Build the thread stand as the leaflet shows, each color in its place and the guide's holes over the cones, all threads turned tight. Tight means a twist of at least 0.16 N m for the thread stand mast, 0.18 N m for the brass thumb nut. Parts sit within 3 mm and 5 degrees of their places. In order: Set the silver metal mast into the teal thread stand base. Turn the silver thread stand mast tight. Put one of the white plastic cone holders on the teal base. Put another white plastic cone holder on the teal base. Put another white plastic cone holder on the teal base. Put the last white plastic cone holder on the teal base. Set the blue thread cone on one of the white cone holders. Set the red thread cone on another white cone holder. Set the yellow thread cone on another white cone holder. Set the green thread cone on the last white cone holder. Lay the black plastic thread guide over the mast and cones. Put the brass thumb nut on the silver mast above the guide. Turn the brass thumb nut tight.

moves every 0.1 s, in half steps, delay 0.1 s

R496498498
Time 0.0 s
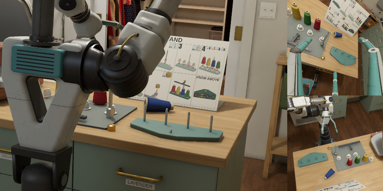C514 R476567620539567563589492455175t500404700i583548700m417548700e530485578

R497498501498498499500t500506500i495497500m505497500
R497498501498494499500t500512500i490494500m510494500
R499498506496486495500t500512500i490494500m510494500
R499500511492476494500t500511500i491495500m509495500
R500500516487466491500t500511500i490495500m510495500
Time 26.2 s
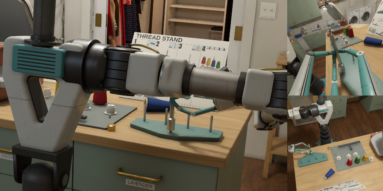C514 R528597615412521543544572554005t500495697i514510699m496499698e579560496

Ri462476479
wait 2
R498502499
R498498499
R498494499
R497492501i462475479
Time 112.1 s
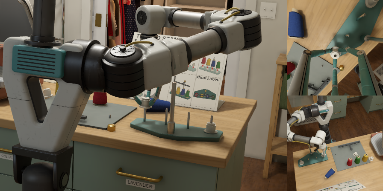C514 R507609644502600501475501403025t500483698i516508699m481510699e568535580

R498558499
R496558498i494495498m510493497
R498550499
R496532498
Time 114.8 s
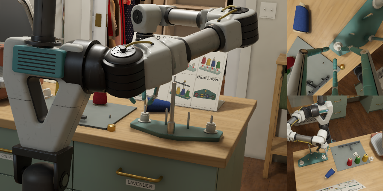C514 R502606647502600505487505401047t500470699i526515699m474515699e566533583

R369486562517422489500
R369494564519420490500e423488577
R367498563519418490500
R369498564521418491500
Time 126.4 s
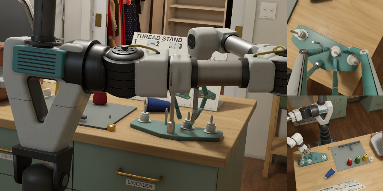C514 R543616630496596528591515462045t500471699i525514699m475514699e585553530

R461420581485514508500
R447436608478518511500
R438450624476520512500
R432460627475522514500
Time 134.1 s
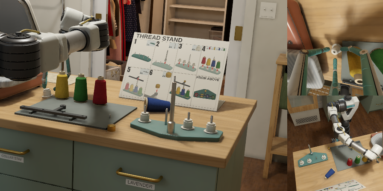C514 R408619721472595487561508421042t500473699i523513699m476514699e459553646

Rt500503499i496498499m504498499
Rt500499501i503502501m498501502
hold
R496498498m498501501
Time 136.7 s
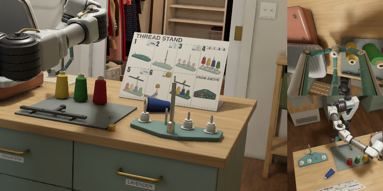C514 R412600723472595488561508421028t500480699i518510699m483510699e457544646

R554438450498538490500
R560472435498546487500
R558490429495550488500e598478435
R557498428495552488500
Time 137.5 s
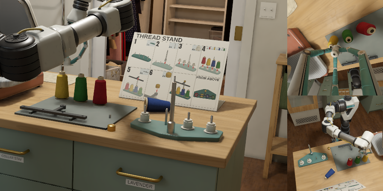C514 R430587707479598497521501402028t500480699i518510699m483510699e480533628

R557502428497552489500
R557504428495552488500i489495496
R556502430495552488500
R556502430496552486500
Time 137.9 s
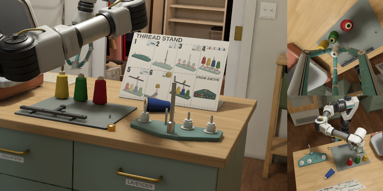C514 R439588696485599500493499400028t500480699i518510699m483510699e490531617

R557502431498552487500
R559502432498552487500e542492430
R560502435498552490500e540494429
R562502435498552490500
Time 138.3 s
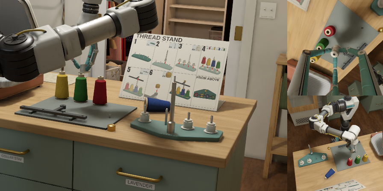C514 R449589685492600502466499406027t500480699i517511699m483510699e497530606

R561502437500552491500
R563502438500552491500
R564502439503552490500
R565502442505552491500
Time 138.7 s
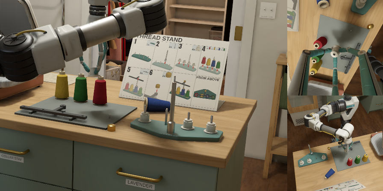C514 R460590676498600504441502419027t500480699i517511699m483510699e503529595

R569502444505552491500
R569502444506552492500
R569502446506552492500e523512426
R569504446508552493500
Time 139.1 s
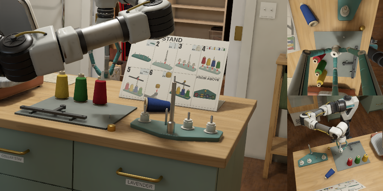C514 R471590667504600507421507439027t500480699i517511699m483510699e507531584

R570504449508552493500
R573502453510552494500
R573502453511552492500
R574502455511552492500
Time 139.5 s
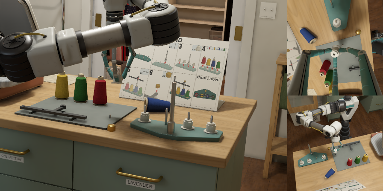C514 R482591659509599509408512464027t500480699i517511699m483510699e511534572

R575502454511552492500
R574502455513552493500
R574502455513552493500
R574502455513552493500
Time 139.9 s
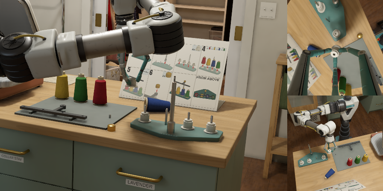C514 R495592653516598512402517492027t500480699i517511699m483510699e513538562

R574504455513552493500
R575504456513552493500
R575504456513550493500
R574502455513550493500i490494497m510496498
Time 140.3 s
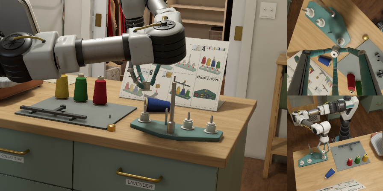C514 R507593646523596514404520520027t500480699i517511699m483510699e514543553

R573506457513550493500
R565526462511546492500
R554548467510540494500
R535558478
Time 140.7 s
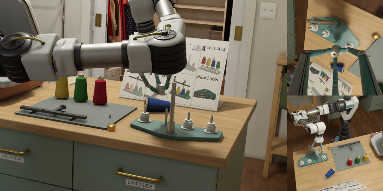C514 R520594640529595513414520546027t500480699i518510699m483511699e514548546

R518554487504514497500
R506534494
Rm509494497
hold
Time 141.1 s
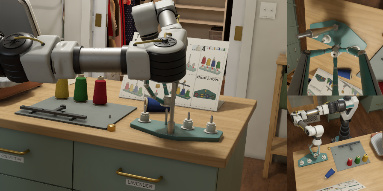C514 R525603637532594512420520556027t500480699i518510699m483511700e513552542

hold
hold
R496498498502500501500
R496500498504500500500
R495504497505500498500
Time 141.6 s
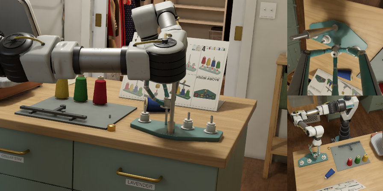C514 R525604637532594512420520556027t500480699i518510699m483510699e513552541

R495506497505500498500
R495512497
R496520498
R496528498
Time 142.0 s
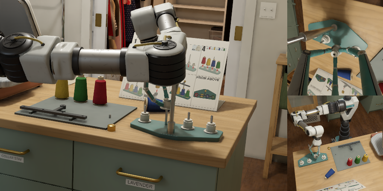C514 R524605637533593515420519557027t500480699i518510699m483510699e513554540

R498536499
R496546498
R496556498
R496558498
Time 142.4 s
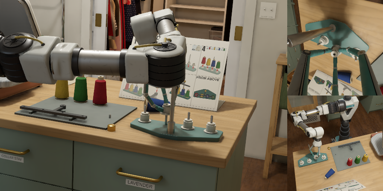C514 R524610637533593515420519557027t500480699i517510699m483510699e513555539

R496550498
R496532498
R496516498
hold
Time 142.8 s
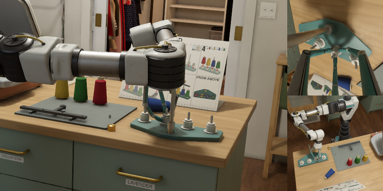C514 R524619637533593515420519557027t500480699i517510699m483510699e513556538

hold
Rt500506499m511495496
hold
Rt500504499i492496497m508496497
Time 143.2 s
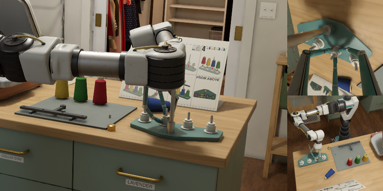C514 R524620637533593515420519557027t500480699i517510699m483510699e513556538

Rt500502499i497499499m503499499
R498496499t500500499i501500500m499500500
Rt500499500i501501500m499500500
Rt500498500i502501500m499501500
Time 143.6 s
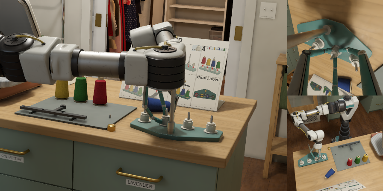C514 R524620637533593515420519557029t500479699i518511699m482511699e513556538

Rt500497500i502501500m498501500
Rt500496500i503501500m497502500
Rt500498500i503501500m496502500
Rt500499501
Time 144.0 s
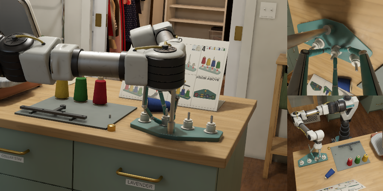C514 R524620637533593515420519557037t500475699i521512699m479512700e513556538

Rt500499501
Ri501501501
Rt500499500
R497496501
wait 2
R496496498
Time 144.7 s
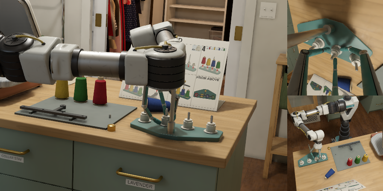C514 R524620637533593515420519557041t500473700i523514700m477513700e513556538

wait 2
R498484499t500495500i505502500m495503500
R498470499t500497500i502501500m498501500
R499440506502496501500t500493500i506503500m494503500
R499418515501488503500t500490500i509505500m491505500
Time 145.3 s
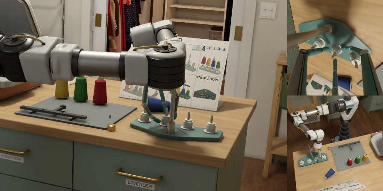C514 R525617637533593515420519557048t500469700i526515700m474515700e513556538

R500422534501476507500t500485500i513508500m487508500
R500442550501464512500t500489500i511506500m490506500
R503468563501456514500
R504484568503452515500
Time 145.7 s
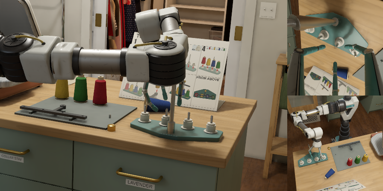C514 R525607643527594519413515546079t500454700i540523700m461523700e513554541

R503492570505452516500
R503494570505452516500
R503496572505450516500
R504496573503450515500
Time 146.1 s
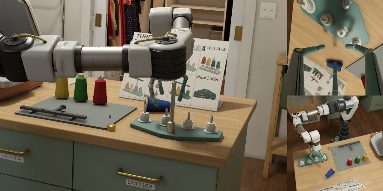C514 R525606654512596526403506522081t500453700i541523700m460523700e514552547

R504496573504450514500e500484559
R504496573506452514500e501486566
R504496573505452516500e498486576
R504496573505452516500e496490584
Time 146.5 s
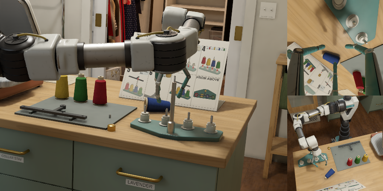C514 R525606666496596528400498496081t500453700i541523700m460523700e515549556

R503498574503450515500
R503498574504450514500
R503498574506450514500
R503498574505452516500
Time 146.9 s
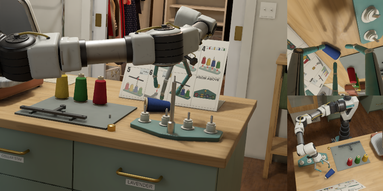C514 R525606677481594526405489469081t500453700i541523700m460523700e514547570

R503500572503454515500
R498504567502458513500
R493514551502468508500
R490520531
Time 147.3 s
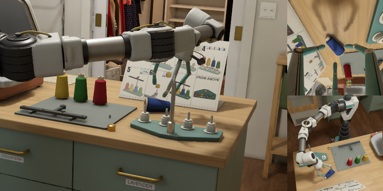C514 R525606688466592521417482447081t500453700i541523700m460523700e509548590

R491518513
hold
hold
R496498498502500501500
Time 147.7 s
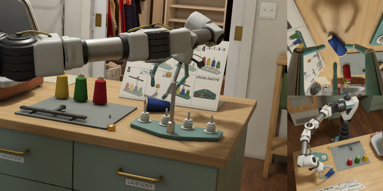C514 R524609691464591520420481442081t500453700i541523700m460523700e506550597

hold
hold
hold
R495498497
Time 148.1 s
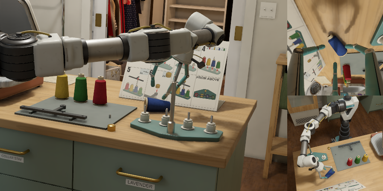C514 R524609691464591521421481442081t500453700i541523700m460523700e507551597

hold
R494504499
R491514500
R487534502
R481558506
R478566507t500501500i498499500m502499500
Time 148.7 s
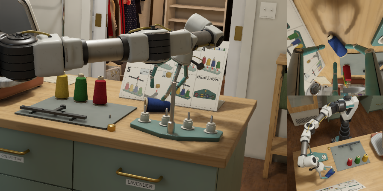C514 R523611691464591520421481442081t500453700i541523700m460523700e507552597

R481560506t500506499i492496499m507496499
R485542503t500502500i498499500m502499500
Rt500503500i496498500m504498500
Rt500499500i502501500m498501500
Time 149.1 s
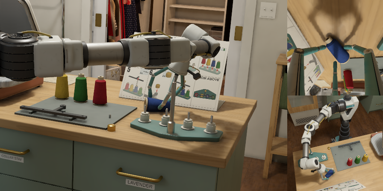C514 R521621692464591520421481442071t500457699i536521699m464521699e507556596

hold
R496498498t500499500
hold
hold
Rt500505500i496498500m504498500
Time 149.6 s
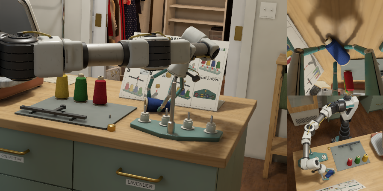C514 R521623693464591521420481442074t500456699i538522699m462522699e507557596

hold
Rt500505500i496498500m504497500
Rt500505500i496498500m504497500
Rt500500501i496498500m504498500
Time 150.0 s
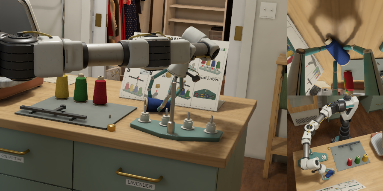C514 R521623693464591521421481442065t500462699i534520699m466519699e507557596

Rt500499500i500499500m504498500
Rt500503499i497498499
Rt500508498i491495498m508496498
Rt500512498i485492497m513493497
Ri484491497m514494497
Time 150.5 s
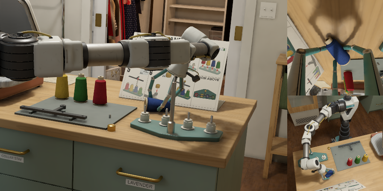C514 R521623693464591520421481442060t500464699i534519699m470516699e507557596

Rt500509499i481489496
Ri483489497m511500499
Ri484489497m511501499
Rm511502499
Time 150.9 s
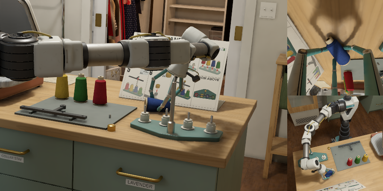C514 R521623693464591521421481442053t500469699i534520700m474512698e507557596

Rm511503498
hold
hold
Rm512503498
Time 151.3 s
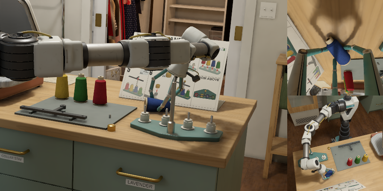C514 R521623693464591521420481442053t500470699i534520700m475513698e507557596

hold
R496498495
hold
hold
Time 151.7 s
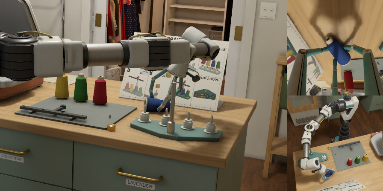C514 R521623693464591521420481442053t500470699i535520700m475514698e507557596

hold
Rt501505499i482489496m511503499
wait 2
R496488498
R496478498
R496458498
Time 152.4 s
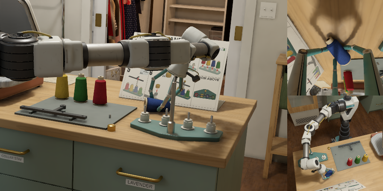C514 R521622692463591520421481442053t500470699i535520700m475514699e507557596

R496438498
R496426498
R496420498
R496418498
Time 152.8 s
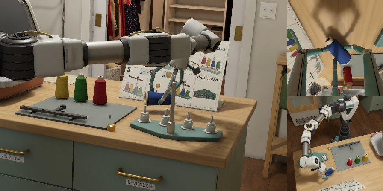C514 R521614692464591521420481442053t500470699i536519700m476515699e507554596

R495420497498498499500t501504499i480491496m509502498
R495432497
R495448497
R497468496
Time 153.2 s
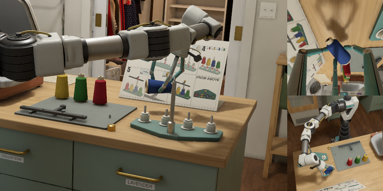C514 R521603692464591520421481442053t500471698i535520700m475515699e506549598

hold
hold
hold
hold
R494490494500502496500
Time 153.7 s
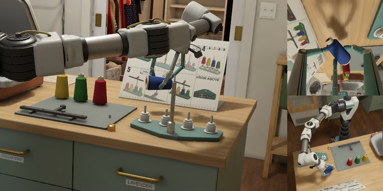C514 R521600692464591520421481442053t500471698i535520700m475515699e505547598

R495486488498504490500
R494482477497508480500e514476462
R492484464493510471500e517468448
R491484454491514461500
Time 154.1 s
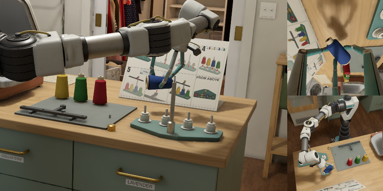C514 R521599691470593520418485444053t500471698i535520700m475515699e507546596

R489484449490516456500
R490486447489516453500
R489486444490518451500
R491486445488518450500
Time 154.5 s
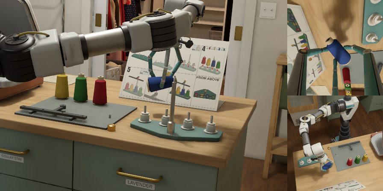C514 R521598683494599516413502451053t500471698i535520700m475515699e509539585

R490488447488518450500
R490488447488518450500
R490490447488518450500
R490488447488518450500
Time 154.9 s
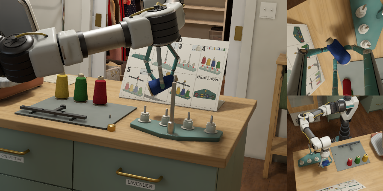C514 R522596674521597509412523459053t500471698i535520700m475515699e510535579

R491490445488518450500e491470500
R490490447488516450500e490472506
R492492448488516450500
R492492448488518450500
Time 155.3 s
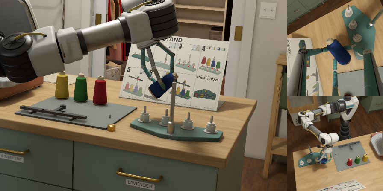C514 R523595665546589500417543465053t500471698i535521700m475515699e508530578

R494494447488518450500
R493494449486518450500
R493494446486518450500
R494494447488518450500
